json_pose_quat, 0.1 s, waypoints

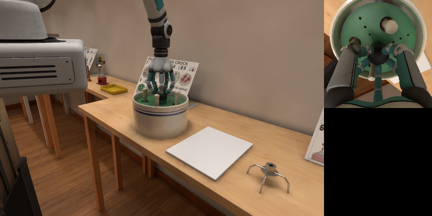R 459 317 1036, 0 0 -100, 33 -94 0, 43, tips 0 -29 147, 26 -8 146, 18 24 147, -17 25 147, -27 -9 147. Base. Camera 170 -446 1269, 34 87 -36, 93 -36 2
{"arm": {"position": [0.459, 0.317, 1.036], "rotation": [0.002, -0.986, -0.169, -0.001], "gripper": 0.043, "thumb": [0.000, -0.029, 0.147], "index": [0.026, -0.008, 0.146], "middle": [0.018, 0.024, 0.147], "ring": [-0.017, 0.025, 0.147], "little": [-0.027, -0.009, 0.147]}, "base": [0.000, 0.000, 0.000]}

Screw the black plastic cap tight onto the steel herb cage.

{"arm": {"position": [0.459, 0.317, 1.032], "rotation": [0.002, -0.987, 0.163, -0.001], "gripper": 0.040, "index": [0.035, -0.007, 0.149], "middle": [0.017, 0.022, 0.147], "ring": [-0.016, 0.021, 0.146], "little": [-0.028, -0.009, 0.147]}}
